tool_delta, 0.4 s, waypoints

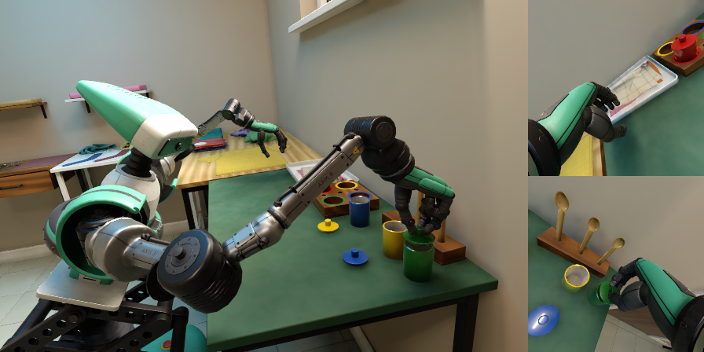R 252 302 519, 0 100 1, 99 0 17, 7, tips 16 37 123, 23 59 125, 6 59 124, -10 42 56, -22 42 51. L 8 287 1138, 18 98 2, -98 18 -11, 41, tips 14 -19 124, 21 -75 125, 4 -75 126, -13 -75 122, -28 -77 109. Base. Camera 1189, -4 31 95, 99 11 0

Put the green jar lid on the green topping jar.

R499502505500500500493t501515494i499493498m500493497r501499500l501499500 L500500499500500500501t500500500i500500500m500501500r500501500l500501500 B500500500
